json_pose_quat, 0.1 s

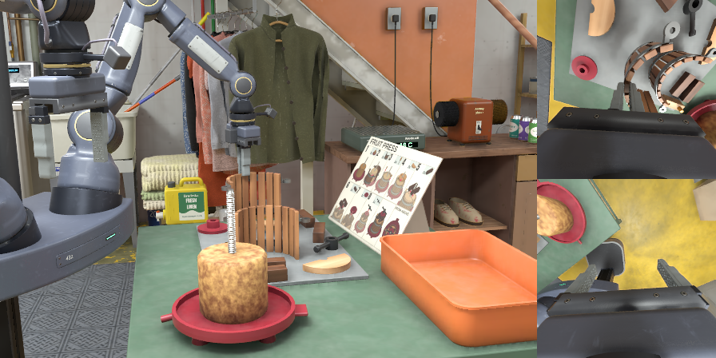R 380 -300 1154, 0 0 -100, 0 -100 0, 110. L 331 452 987, 0 1 -100, 74 -68 0, 9. Base. Camera 930 -1017 1314, -33 92 -22, 94 34 -2
{"right": {"position": [0.380, -0.300, 1.154], "rotation": [0.000, 1.000, 0.000, -0.001], "gripper": 0.110}, "left": {"position": [0.331, 0.452, 0.987], "rotation": [0.003, -0.915, -0.403, 0.000], "gripper": 0.009}, "base": [0.000, 0.000, 0.000]}

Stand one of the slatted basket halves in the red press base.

{"right": {"rotation": [0.001, 1.000, 0.000, -0.001]}, "left": {"position": [0.330, 0.460, 1.041], "rotation": [0.001, -0.904, -0.427, -0.001], "gripper": 0.000}}
